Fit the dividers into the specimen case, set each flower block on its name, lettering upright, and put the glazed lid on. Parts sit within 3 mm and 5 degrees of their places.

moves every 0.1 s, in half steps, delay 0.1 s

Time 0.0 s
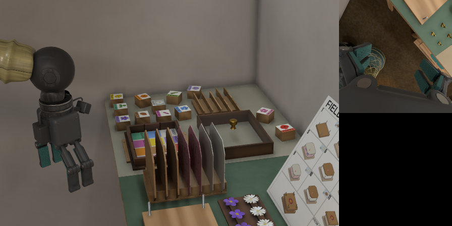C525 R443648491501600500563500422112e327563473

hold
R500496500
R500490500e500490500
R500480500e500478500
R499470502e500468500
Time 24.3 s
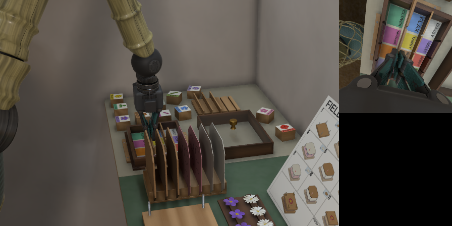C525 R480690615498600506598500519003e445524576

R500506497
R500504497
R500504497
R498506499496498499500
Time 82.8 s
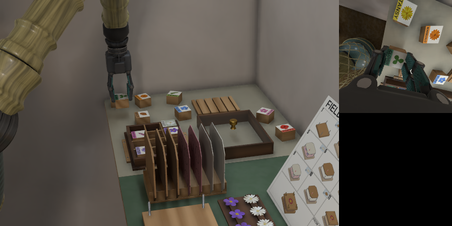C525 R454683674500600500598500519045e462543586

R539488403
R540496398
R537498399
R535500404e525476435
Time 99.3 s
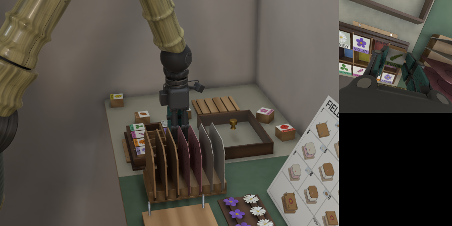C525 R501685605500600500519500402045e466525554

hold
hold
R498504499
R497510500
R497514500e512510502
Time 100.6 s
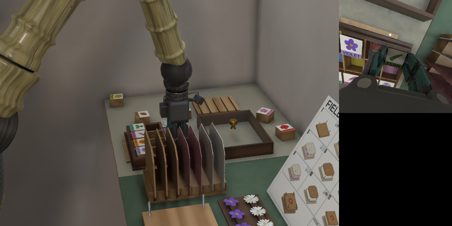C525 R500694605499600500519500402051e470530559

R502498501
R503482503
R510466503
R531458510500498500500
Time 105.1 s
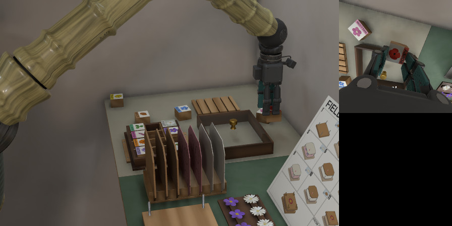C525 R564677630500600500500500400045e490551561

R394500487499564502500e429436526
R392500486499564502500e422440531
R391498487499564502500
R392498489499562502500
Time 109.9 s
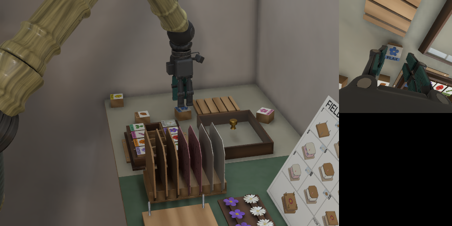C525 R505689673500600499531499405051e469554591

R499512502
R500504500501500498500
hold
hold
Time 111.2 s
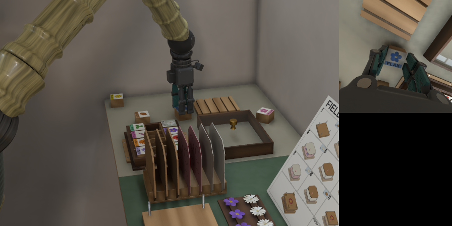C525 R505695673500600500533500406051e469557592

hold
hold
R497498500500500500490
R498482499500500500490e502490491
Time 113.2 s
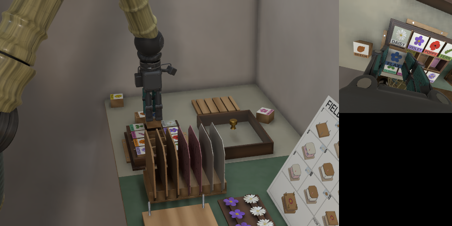C525 R481685640500600500519500402045e455530576

hold
hold
hold
R497506500499500502500
R497514500
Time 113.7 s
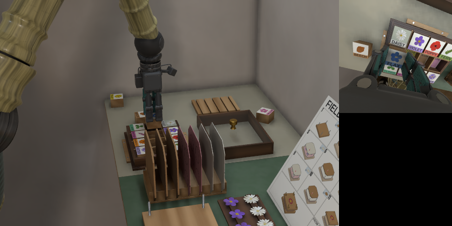C525 R481685640500600500519500402045e455530576

R499524502
R500530503
R500528500
R498524499500500500510
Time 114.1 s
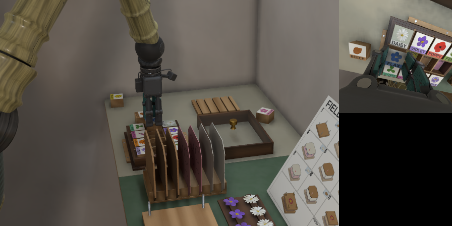C525 R481691641499600500519500402045e457534580

R498512499500500500506
R500502500
hold
R499498502
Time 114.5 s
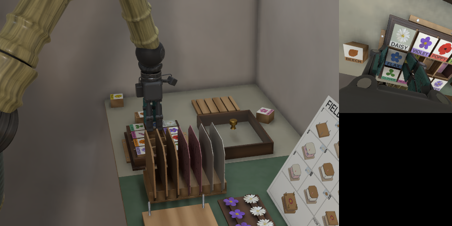C525 R481693640499600500519500402051e457535581

R497486503
R495474509
R487474531500498500500
R476484558500496500500
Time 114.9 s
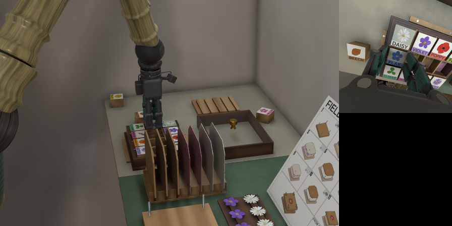C525 R480690642499600500519500402051e455533580

R469494578
R466500581501496498500e477522541
R470502571501496498500e482522537
R477506556e486522533
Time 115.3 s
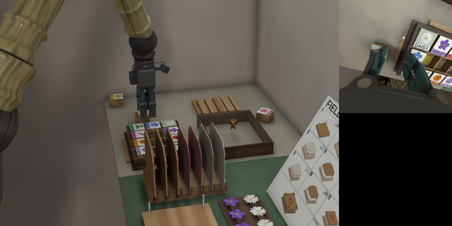C525 R473689658500600500522500402051e450537589

R486514535e492520525
R492518516e499516517
R496514505e502510510
R499508502
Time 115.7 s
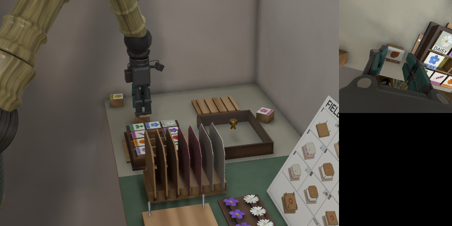C525 R471691665500600500522500402051e449541593

R500504500500498500500
hold
hold
hold
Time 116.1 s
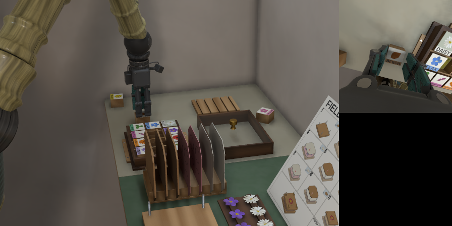C525 R471692665500600500523500403051e449541593

R499508502
R500516503
R500516503
R500510500
hold
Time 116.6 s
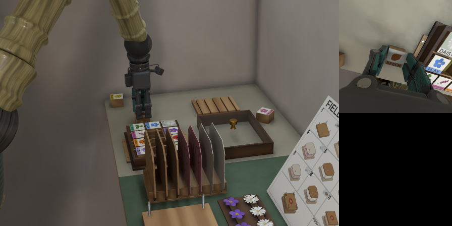C525 R471695665500600500523500403051e449543595

hold
R500500500500500500487
hold
hold
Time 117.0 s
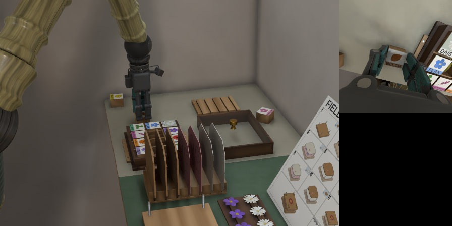C525 R471695665500600500523500403046e449543595

hold
R500498500500500500490
R498484499500500500490
R501466496
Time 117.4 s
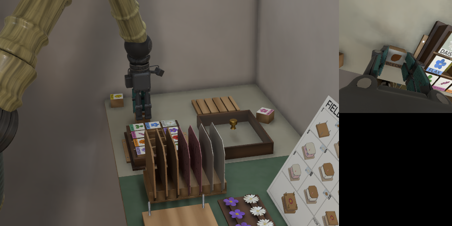C525 R471695665500600500523500403045e449542594

R504448483
R510438466
R516448443500502500500
R523466423
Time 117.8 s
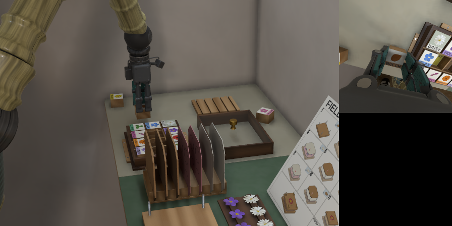C525 R472684660500600500523500403045e448533585

R526484410500502500500e521466440
R529496402e526472441
R529500399499504502500e523476444
R529500402e521478447
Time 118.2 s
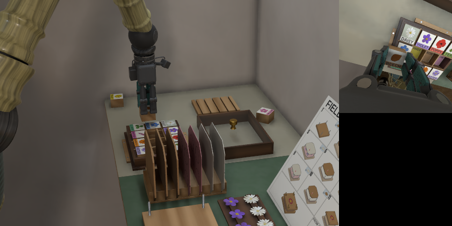C525 R478681640500600501521501402045e453526572

R527500408498502499500e518480447
R523500415498502499500
R519506433
R514510452
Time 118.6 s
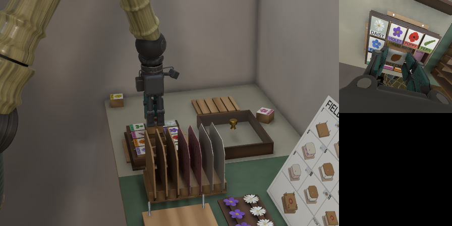C525 R484681620500600501519501402045e458523561

R508516475
R502516491
R500512497
R500506497
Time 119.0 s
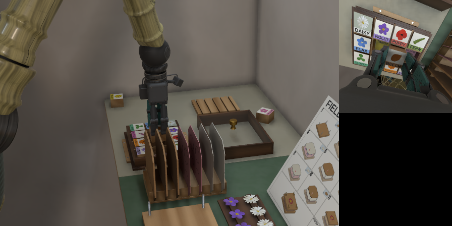C525 R486685615500600500519500402045e459524561

R500502500500502500500
hold
hold
hold
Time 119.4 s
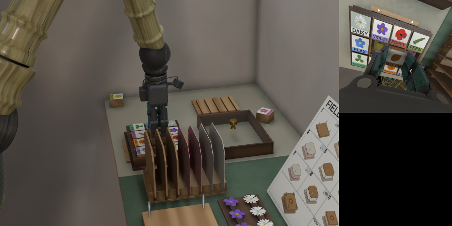C525 R486685615500600500518500402045e459524562

R497504500500500497500
R497512500
R497522503
R499530502
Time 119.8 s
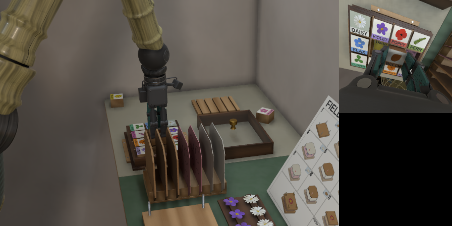C525 R486687615501600500518500402045e459525565

R500530500
R500524500500500500510
R498512499500500500506
hold
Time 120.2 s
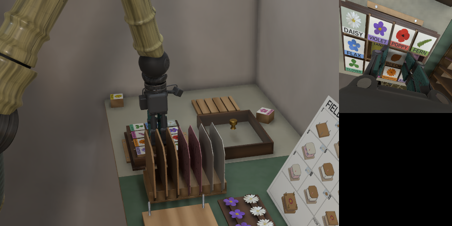C525 R486693616501600500518499402054e460528568

hold
R499496502
R498480506
R494466513
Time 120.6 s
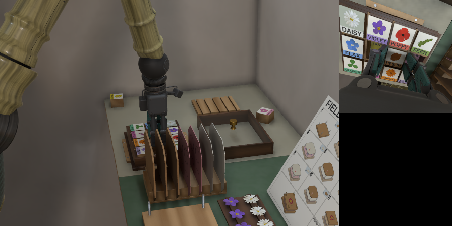C525 R485693616501600500518500402051e459527567

R481466542
R467476574500502500500e470498530
R458490595e468510548
R455498601500502500500e466518557
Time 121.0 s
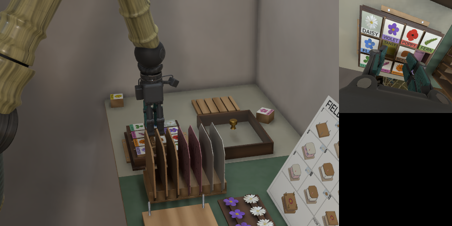C525 R480686627501600500518499402051e453527573

R454500602e467522558
R454500602502502501500
R454500602
R455500601500502500500
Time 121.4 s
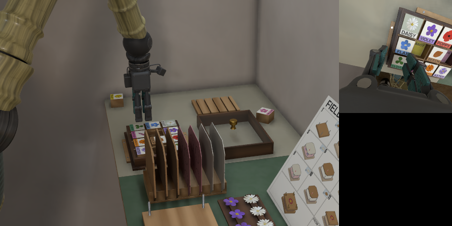C525 R470686649501600499516499401051e445532585

R454500602
R454500602503502500500
R454500602e475536549
R457500602502502501500e480540546
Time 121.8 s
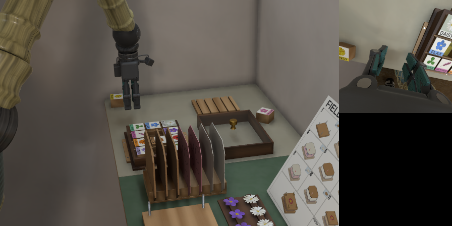C525 R460686671501600499515499401051e437539598

R455502601e495546543
R455502601502502501500e511550537
R460504592e516550534
R466510578e523552529
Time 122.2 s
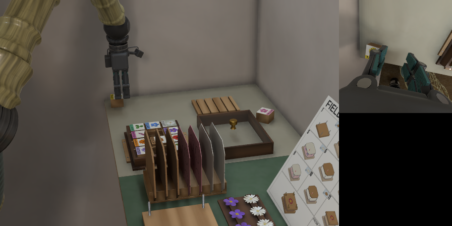C525 R450687694500600499513499401051e438550607

R478520552503502500500e522544524
R490528525e521534515
R496522507e522522505
R499512502e521514499
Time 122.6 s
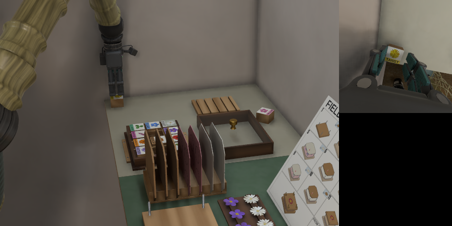C525 R446691703500600500512500401051e442558610

R500504500500500500500
hold
hold
hold
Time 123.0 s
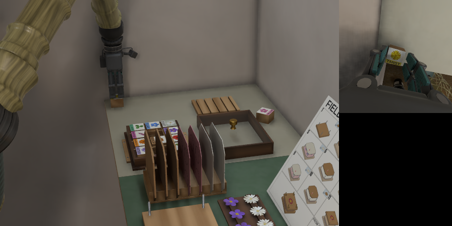C525 R446692704500600500512500401051e443559610

hold
hold
R498508499
R498516499500502500500
R497516500
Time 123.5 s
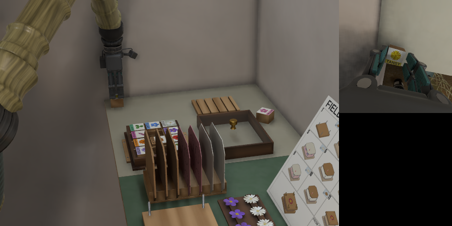C525 R446694703500600500512500401051e443560611

R499510502
R498506499
hold
hold
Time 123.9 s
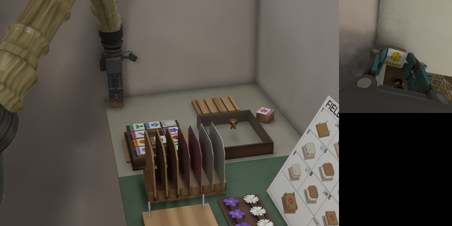C525 R445695703500600500512500401051e443560612

R500498500500500500487
hold
hold
R500500500
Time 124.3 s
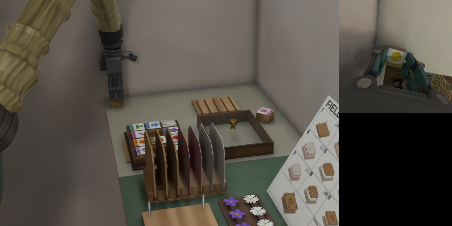C525 R445695703500600500512500401045e443560612

R500496500500500500490
R501482498500500500490
R502462494
R509442479
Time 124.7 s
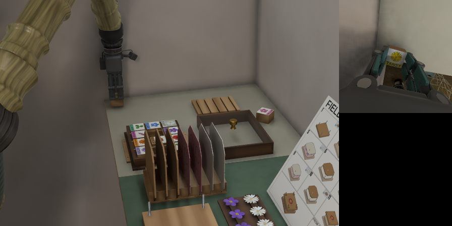C525 R446691703500600500512500401045e443558610

R519436461500498500500e517446454
R532450436e529444443
R542472415500498500500e534448440
R545490405499498502500
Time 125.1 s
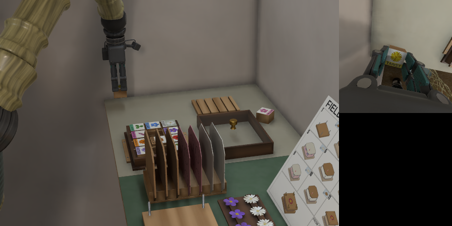C525 R452681690500600501513501401045e448546598

R548496402499498502500
R549500400497498500500
R549500400498496499500e535468438
R549500400
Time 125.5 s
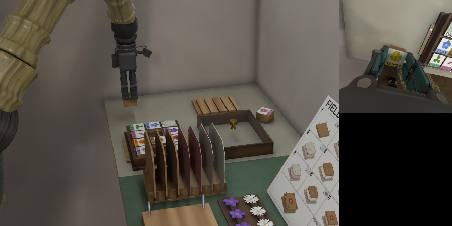C525 R463681668500600500515500401045e456537585

R549500400
R549500400497498500500
R548498402497496500500e536478431
R546500403e536480431
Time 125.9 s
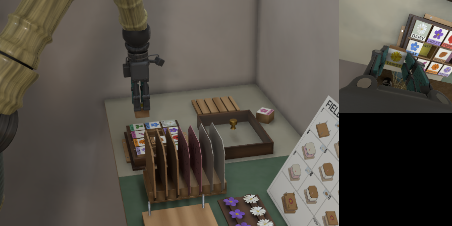C525 R474681647500600500517500401045e463531570

R545500408500498500500
R535504423
R527508442
R517514467
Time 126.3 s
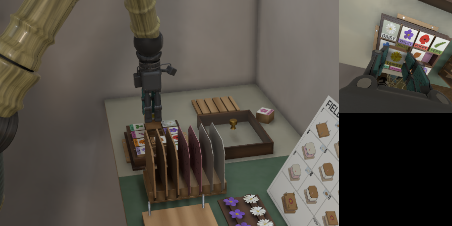C525 R482682630500600501518501402045e469528559

R506518487498498499500
R503514497
R500506500
R499502502
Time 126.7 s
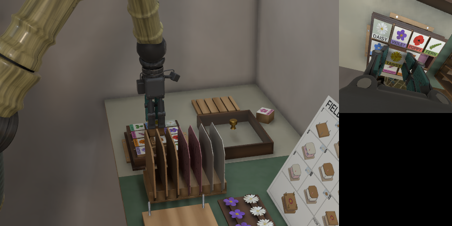C525 R483685628500600500519500402045e469530560

hold
hold
hold
R497504500
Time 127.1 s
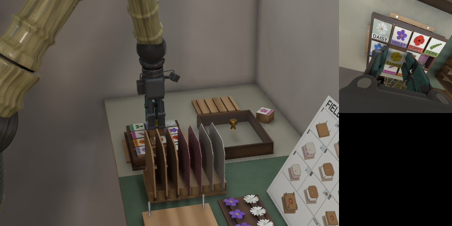C525 R483685628500600500519500402045e469530560

R497510500499500502500
R497520500
R499526502
R500526500e510516513
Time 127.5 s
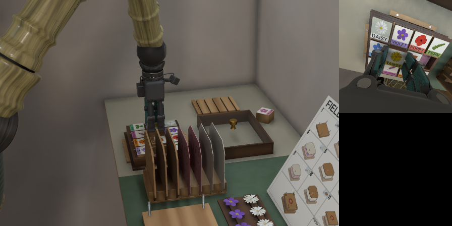C525 R483689628500600499519499402045e470532563

R500520500500500500510
R498510499500500500506
hold
hold
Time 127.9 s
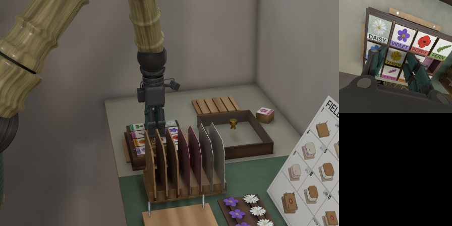C525 R483692628500600499519500402051e471534564

R500498500
R506484502500502500500
R518468507500504500500
R547470518500512500500
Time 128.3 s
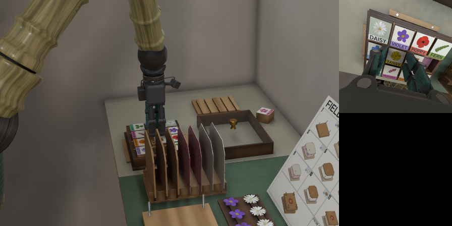C525 R485689629500600499517499402051e471532562

R578482531500520500500
R597496539500524500500e538532501
R602500540500526500500e542540506
R603500539501526498500e537542512
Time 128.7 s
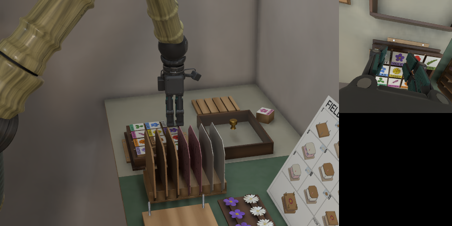C525 R504686636499600499500499400051e479539562

R603500539501524498500e533544517
R605500540500524497500e530548520
R605502543500526497500
R603500542501526498500
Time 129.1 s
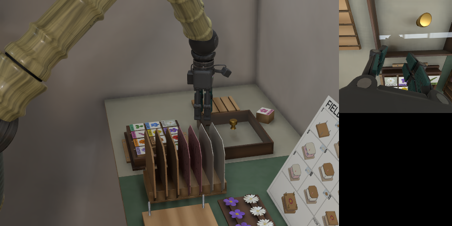C525 R527686645499600499481499402051e486549566

R602500540501526498500
R603500539500526497500
R603502542500526497500e528568531
R604500544501524498500
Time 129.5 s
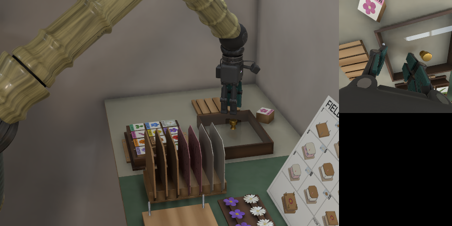C525 R549686654499600499462499407051e492563572

R602502540501524498500
R594506537500524497500
R580510532500520497500
R552518522501512498500
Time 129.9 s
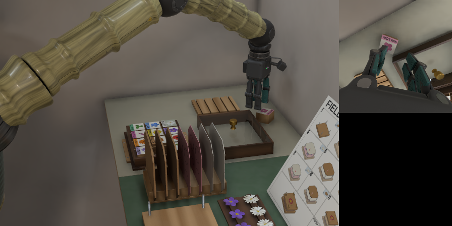C525 R570687662499600499447499415051e497582580

R527526512503506497500
R508522506
R500512503
hold
